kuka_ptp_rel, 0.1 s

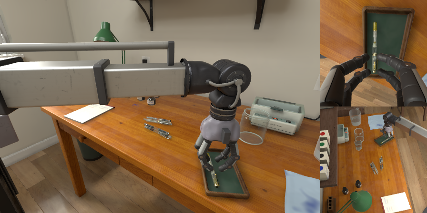R joints -42 163 139 0 -90 8, 635 519 54, 0 0 -100, 83 56 0, 14, tips 18 -15 146, 18 15 145, -18 15 145, -18 -14 145. Torso joints 720. Camera 727 137 392, -54 74 -41, 81 59 -1

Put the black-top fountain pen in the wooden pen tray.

PTP_REL {A1 -1.58, A2 -2.4, A3 -2.2, A4 -0.01, A5 0.01, A6 -2.81}
GRIP(12.7)
